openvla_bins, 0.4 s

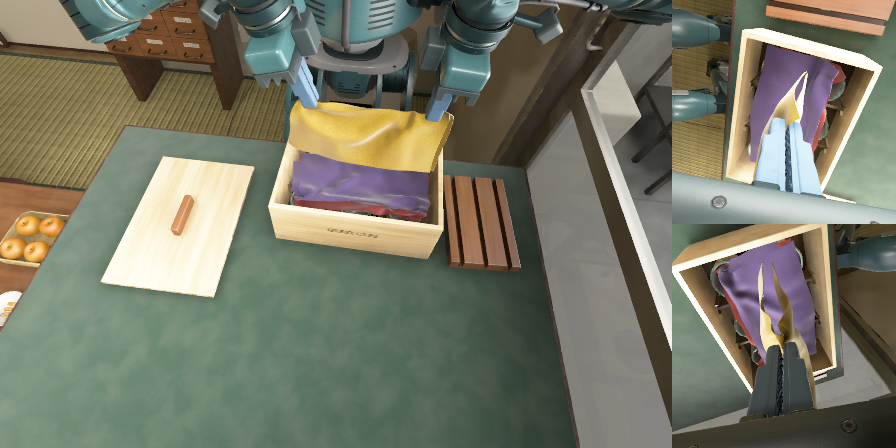R -39 -183 517, 30 43 85, 16 -90 40, 2. L 140 -162 509, -7 40 91, -15 90 -40, 2. Base. Camera 1342, 2 -52 -85

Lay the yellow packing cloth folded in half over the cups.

132 110 142 137 129 128 0 132 111 142 136 132 127 0 128 128 128
